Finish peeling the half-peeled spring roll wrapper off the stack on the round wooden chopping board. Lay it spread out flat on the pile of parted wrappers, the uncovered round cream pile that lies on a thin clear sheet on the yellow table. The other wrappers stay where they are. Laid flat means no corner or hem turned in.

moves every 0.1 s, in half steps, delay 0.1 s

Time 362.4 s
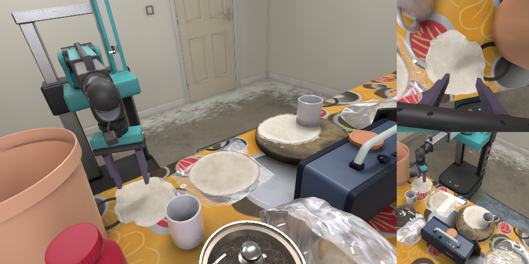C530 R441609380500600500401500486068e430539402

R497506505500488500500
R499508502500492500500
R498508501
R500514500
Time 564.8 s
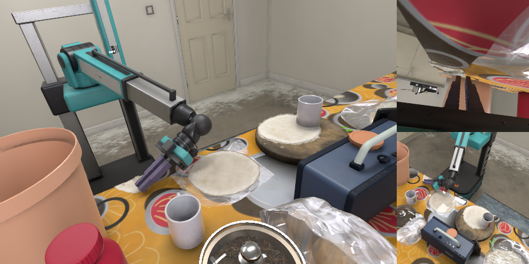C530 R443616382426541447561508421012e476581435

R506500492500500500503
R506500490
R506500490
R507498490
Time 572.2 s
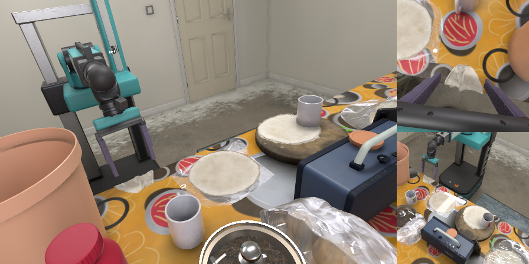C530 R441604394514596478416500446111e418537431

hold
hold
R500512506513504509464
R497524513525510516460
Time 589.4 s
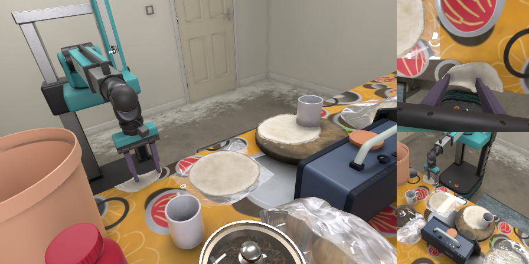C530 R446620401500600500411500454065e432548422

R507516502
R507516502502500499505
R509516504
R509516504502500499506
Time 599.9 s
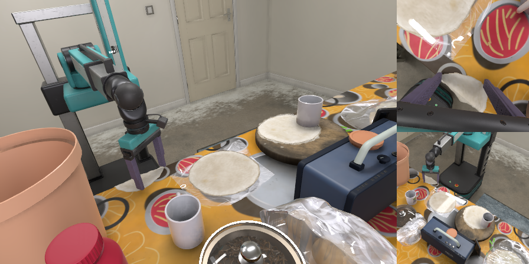C530 R451615396500600500453500412107e437545417

R499460504
R499476502
hold
hold
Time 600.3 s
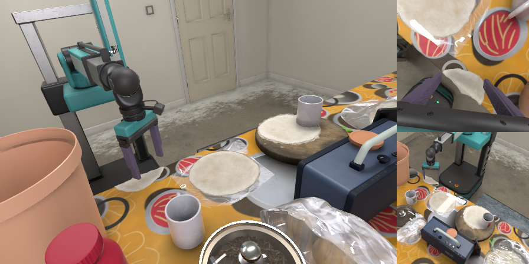C530 R450607397500600500453500412107e436537418

hold
R495500505499500498500
R489500511498502499500
R480500518498508499500
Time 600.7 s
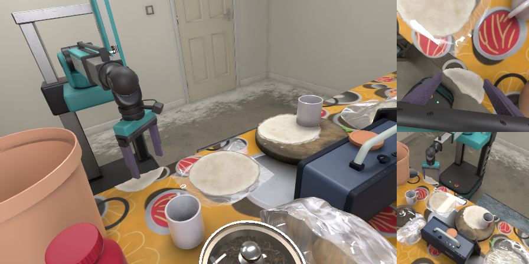C530 R450607398501600500453500412107e436537418

R477502523497514497494
R474504524495522495500
R472508525494528493486
R471512523493534491500
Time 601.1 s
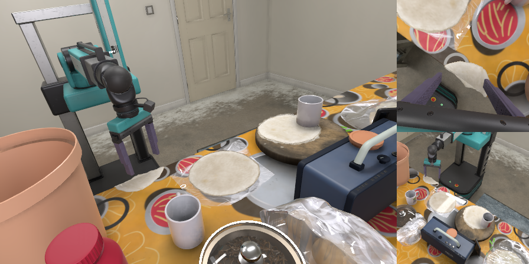C530 R445607403503600496443499418107e430537425

R472518520492536492480
R474524518492536492500
R477528513492536492497
R480532510493534491500
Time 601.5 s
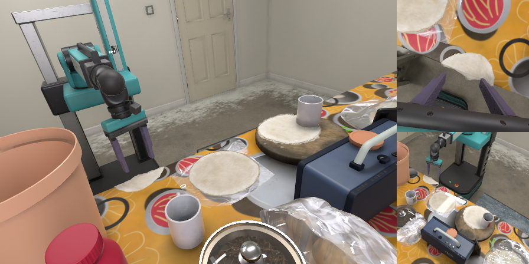C530 R439611407507599489424499435084e422541434

R483536507494530493500
R487540506495522495500
R490540503497514497500
R492540502498508499500
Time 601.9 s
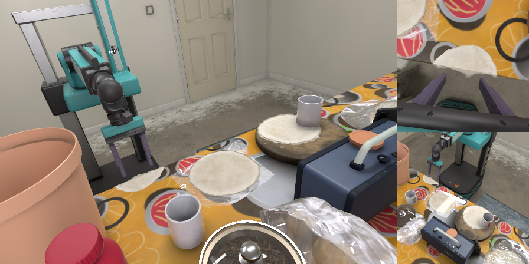C530 R436619408509598483413500452084e417547440

R496540499
R498540501
R499534498
R499528498
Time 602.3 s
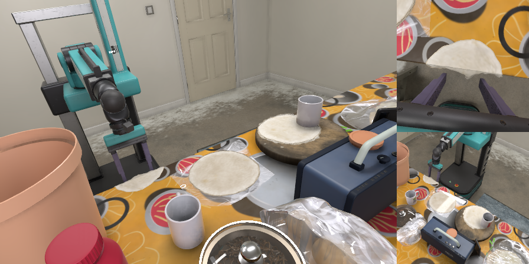C530 R435627408509598483411500454084e416554441

R501520498
R503512495
R504504491
R505500488
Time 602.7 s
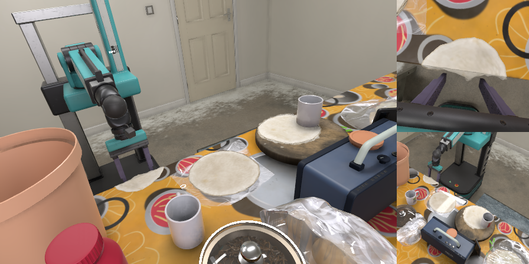C530 R435631407509598483411500454084e416558441

R506500490
hold
hold
hold
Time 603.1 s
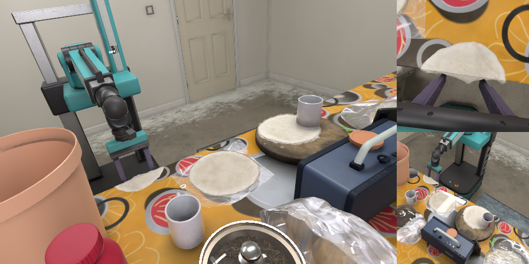C530 R436631406509598483411500454084e417558439

R501500498
R504500491
R505500488
R506498490
R506500486
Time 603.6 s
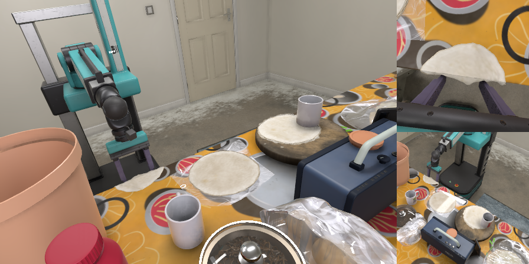C530 R436631405509598483411500454084e417558438

R508500485
R508500483
hold
hold
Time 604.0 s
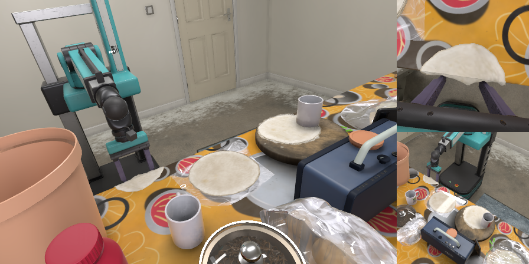C530 R436631405508599485411500454084e418558436

R510500483495500497506
R512500482
R514500484495500497511
R516500483
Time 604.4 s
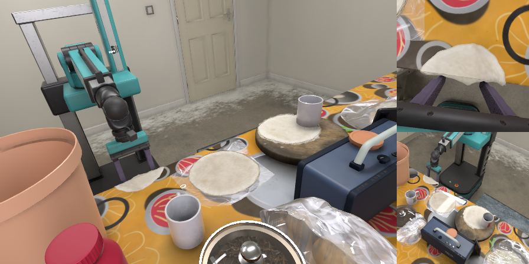C530 R436631405507599486411500453094e418558436

R518500483493500496506
R518500483
R518500483493500496506
R520500482
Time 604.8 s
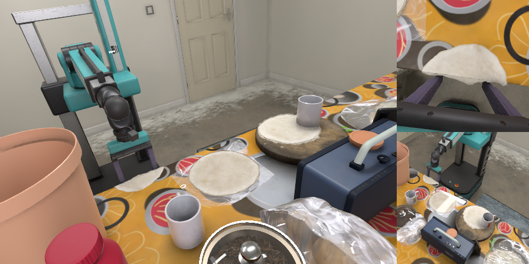C530 R437631405507599486411500453106e419558436

R518500483492500494506
R520500482
R518500483494500493506
R520500482
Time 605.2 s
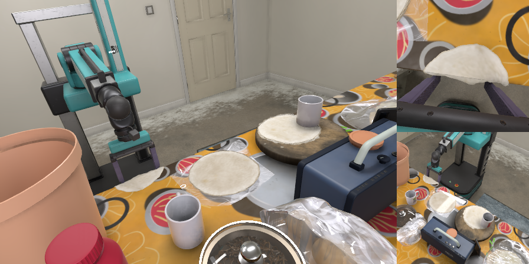C530 R438631406507599486411500453117e420558437

R520500482493500496506
R520500484
R520500482492500494505
R520500482
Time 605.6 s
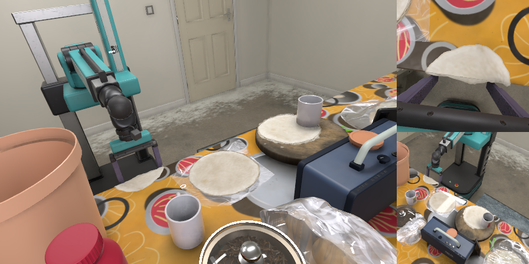C530 R439631406507599486411499453127e421558437

R520500482
hold
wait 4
R518500483
R515500487
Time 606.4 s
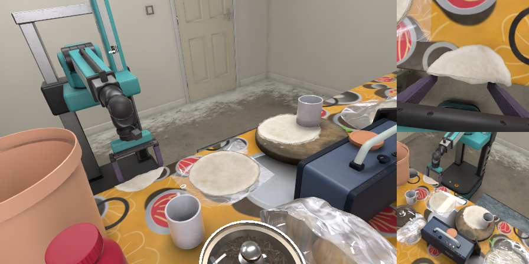C530 R439631406506599486411499454127e421558437

R510500493
R508500498
R504500505
R499500511
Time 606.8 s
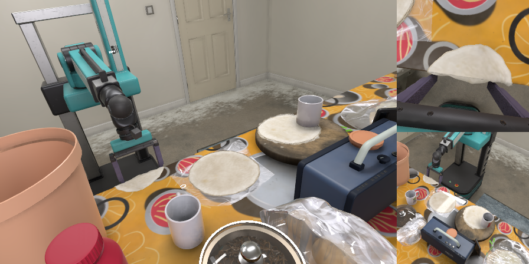C530 R439631407508598484411499454127e421558438

R496500514
R496500509
hold
hold
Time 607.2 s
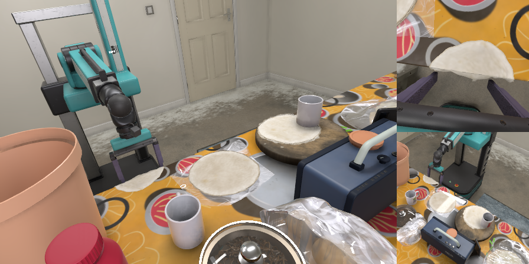C530 R439631409509598483411500454128e419558441

hold
R484504496500500500495
R468506490500500500460
R461508488500500500460
R461508486500500500460
